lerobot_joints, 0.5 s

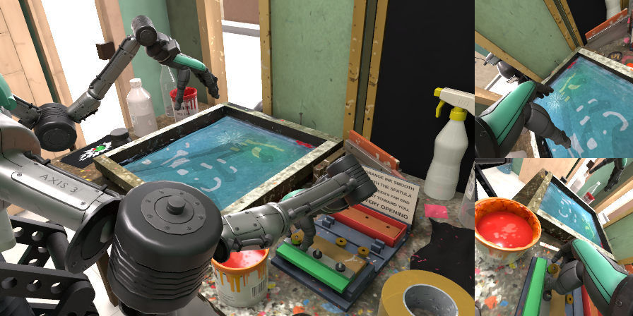R joints 59 55 -65 68 112 -70 -87, 509 -303 74, 0 2 -100, 7 100 2, 18, tips 15 24 124, 16 70 125, 6 44 74, -10 40 66, -22 39 60. L joints 38 7 -18 107 5 -99 20, 555 125 234, 0 0 -100, -100 0 0, 96, tips 15 12 123, 21 -106 124, 4 -106 125, -13 -107 122, -28 -104 102. Torso joints 259. Base. Camera 118 -705 597, 48 72 -51, 81 -58 -7
{"right_j1.pos": 59.0, "right_j2.pos": 54.7, "right_j3.pos": -65.2, "right_j4.pos": 68.1, "right_j5.pos": 112.4, "right_j6.pos": -70.3, "right_j7.pos": -86.8, "right_grip.pos": 19, "right_thumb_x.pos": 15.0, "right_thumb_y.pos": 23.6, "right_thumb_z.pos": 124.0, "right_index_x.pos": 15.6, "right_index_y.pos": 70.0, "right_index_z.pos": 124.8, "right_middle_x.pos": 6.4, "right_middle_y.pos": 43.5, "right_middle_z.pos": 74.0, "right_ring_x.pos": -10.1, "right_ring_y.pos": 40.5, "right_ring_z.pos": 65.9, "right_little_x.pos": -21.7, "right_little_y.pos": 39.1, "right_little_z.pos": 59.5, "left_j1.pos": 37.7, "left_j2.pos": 7.2, "left_j3.pos": -18.3, "left_j4.pos": 106.6, "left_j5.pos": 5.1, "left_j6.pos": -99.1, "left_j7.pos": 19.8, "left_grip.pos": 100, "left_thumb_x.pos": 15.0, "left_thumb_y.pos": 12.0, "left_thumb_z.pos": 123.1, "left_index_x.pos": 21.1, "left_index_y.pos": -105.7, "left_index_z.pos": 124.2, "left_middle_x.pos": 4.0, "left_middle_y.pos": -106.2, "left_middle_z.pos": 125.3, "left_ring_x.pos": -12.6, "left_ring_y.pos": -106.9, "left_ring_z.pos": 121.5, "left_little_x.pos": -28.1, "left_little_y.pos": -104.4, "left_little_z.pos": 102.2, "t1.pos": 259.3, "forward.pos": 0.0, "left.pos": 0.0, "turn_left.pos": 0.0}

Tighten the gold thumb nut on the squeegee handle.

{"right_j1.pos": 67.0, "right_j2.pos": 41.1, "right_j3.pos": -68.3, "right_j4.pos": 48.2, "right_j5.pos": 107.5, "right_j6.pos": -93.1, "right_j7.pos": -116.6, "right_grip.pos": 19, "right_thumb_x.pos": 14.9, "right_thumb_y.pos": 23.7, "right_thumb_z.pos": 124.0, "right_index_x.pos": 15.5, "right_index_y.pos": 69.7, "right_index_z.pos": 124.7, "right_middle_x.pos": 6.1, "right_middle_y.pos": 43.9, "right_middle_z.pos": 74.7, "right_ring_x.pos": -10.1, "right_ring_y.pos": 40.5, "right_ring_z.pos": 66.0, "right_little_x.pos": -21.6, "right_little_y.pos": 39.3, "right_little_z.pos": 59.4, "left_j1.pos": 37.6, "left_j2.pos": 7.2, "left_j3.pos": -18.3, "left_j4.pos": 106.6, "left_j5.pos": 5.0, "left_j6.pos": -99.1, "left_j7.pos": 19.8, "left_grip.pos": 100, "left_thumb_x.pos": 15.0, "left_thumb_y.pos": 12.0, "left_thumb_z.pos": 123.1, "left_index_x.pos": 21.1, "left_index_y.pos": -105.7, "left_index_z.pos": 124.2, "left_middle_x.pos": 4.0, "left_middle_y.pos": -106.2, "left_middle_z.pos": 125.3, "left_ring_x.pos": -12.6, "left_ring_y.pos": -106.9, "left_ring_z.pos": 121.5, "left_little_x.pos": -28.1, "left_little_y.pos": -104.4, "left_little_z.pos": 102.2, "t1.pos": 259.8, "forward.pos": -0.1, "left.pos": 0.0, "turn_left.pos": 0.0}
